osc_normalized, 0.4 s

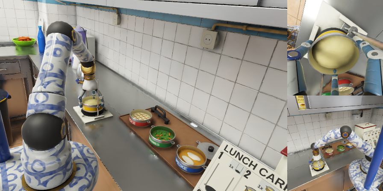R 389 432 73, 10 0 -99, 99 -1 10, 118, tips 0 -69 147, 57 31 148, -58 32 148. Base. Camera -12 -524 600, 57 71 -41, 80 -59 10

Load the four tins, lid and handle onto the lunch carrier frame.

[0.002, 0.000, -0.089, 0.000, 0.000, 0.000, -0.45, 0.000, 0.000, 0.000, 0.000, 0.000, 0.000, 0.000, 0.000, 0.000, 0.000, 0.000, 0.000]
